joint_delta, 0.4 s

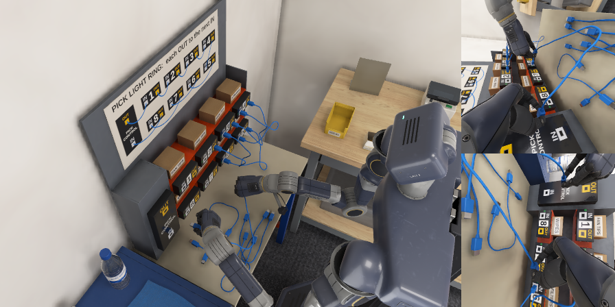R joints 13 10 -40 107 -17 -64 -32, 521 -105 144, 52 -48 -70, 68 73 1, 2, tips 15 35 124, 16 60 125, 7 45 63, -10 43 56, -22 42 51. L joints 47 34 -55 100 54 -67 -84, 561 145 193, 70 4 -71, -6 100 1, 2, tips 15 -35 124, 15 -61 125, 6 -45 62, -10 -42 56, -22 -41 51. Torso joints 654. Base. Camera 194 637 1280, 30 -58 -76, -89 -46 1

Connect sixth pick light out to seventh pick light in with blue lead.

R514499505528542489448498t504532484i507469484m500499500r500500500l501499500 L479513499514497495530498t502484494i502515495m500500500r500500500l501501501 B500500500
